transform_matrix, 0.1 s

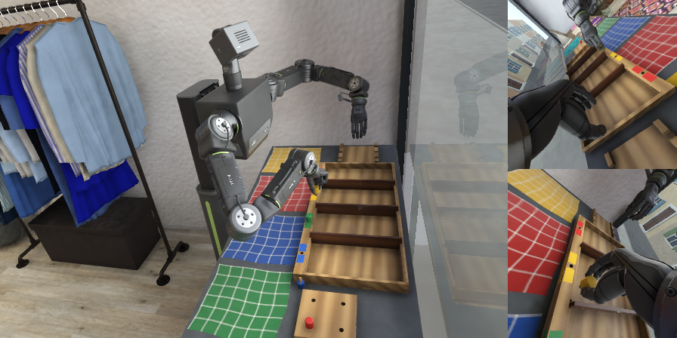R 334 -25 101, 0 0 -100, 21 98 0, 16, tips 14 25 104, 20 54 105, 5 54 105, -8 35 48, -18 35 44. L 413 309 171, 0 0 -100, -17 99 0, 39, tips 12 -14 104, 18 -65 105, 3 -65 105, -10 -66 102, -23 -67 92. Base. Camera 692 -1072 844, -43 75 -49, 90 42 -15
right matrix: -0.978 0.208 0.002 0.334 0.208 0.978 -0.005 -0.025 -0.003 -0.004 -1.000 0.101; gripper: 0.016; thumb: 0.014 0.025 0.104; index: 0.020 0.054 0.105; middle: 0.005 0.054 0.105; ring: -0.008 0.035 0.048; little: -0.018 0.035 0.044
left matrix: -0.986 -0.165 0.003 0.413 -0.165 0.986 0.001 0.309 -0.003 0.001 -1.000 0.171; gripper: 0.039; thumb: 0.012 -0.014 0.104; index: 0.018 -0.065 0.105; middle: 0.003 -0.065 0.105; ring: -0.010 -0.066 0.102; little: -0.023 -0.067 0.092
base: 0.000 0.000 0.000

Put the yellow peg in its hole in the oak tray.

right matrix: -0.983 0.181 0.003 0.322 0.181 0.983 -0.004 0.004 -0.004 -0.004 -1.000 0.095; gripper: 0.001; thumb: 0.014 0.031 0.103; index: 0.020 0.050 0.104; middle: 0.005 0.050 0.104; little: -0.018 0.035 0.043
left index: 0.018 -0.066 0.105; ring: -0.010 -0.065 0.102; little: -0.023 -0.068 0.092
